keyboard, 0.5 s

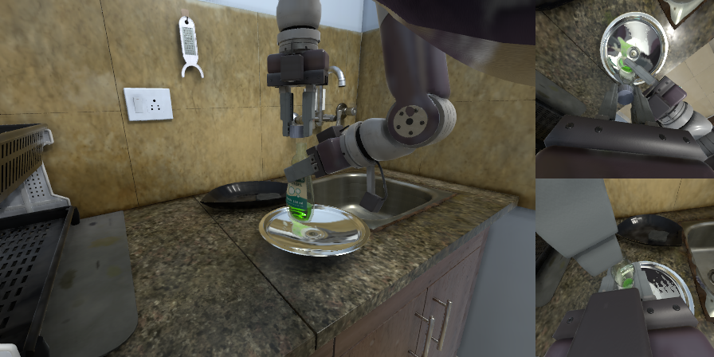R 57 126 465, -60 46 65, 74 1 68, 30. L 52 43 450, 0 100 0, 93 0 -37, 26. Camera 1116, -1 28 96, 100 3 0

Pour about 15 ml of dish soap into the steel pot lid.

R> d20 f6 w18 i10 q1 l10 x10 L> a48 f75 s48 e1 x8
